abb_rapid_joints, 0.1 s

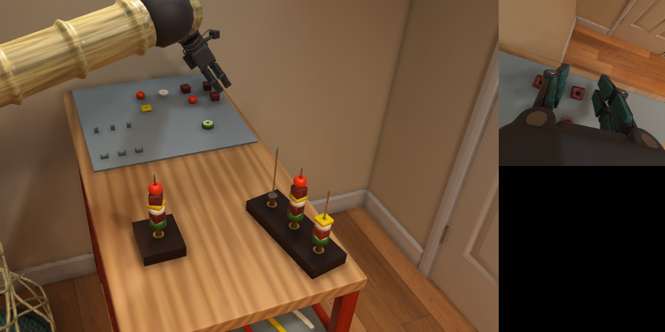R joints 102 -6 62 74 77 61 89, 862 273 72, 51 -1 -86, -2 -100 0, 52. Torso joints 631. Base. Camera 305 -1060 803, 37 72 -59, 90 -42 5
MoveAbsJ [102.4,-5.6,61.9,74.4,77.3,61.0,88.8], vmax, fine, tool0;
g_MoveTo 51.8;
Set_torso [631.1];
Set_base [0.0,0.0,0.0];

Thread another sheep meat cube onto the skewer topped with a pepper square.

MoveAbsJ [101.4,-6.0,61.0,74.0,76.4,60.6,89.3], vmax, fine, tool0;
Set_base [0.1,0.0,0.0];
